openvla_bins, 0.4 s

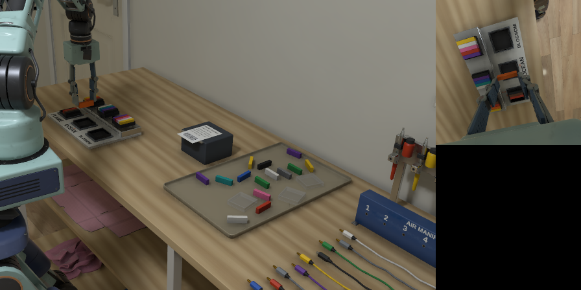R -432 -157 1722, -6 89 46, -76 25 -60, 49. Base. Camera 1533, 6 -89 -45

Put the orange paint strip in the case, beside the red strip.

79 108 178 130 128 129 82 128 128 128
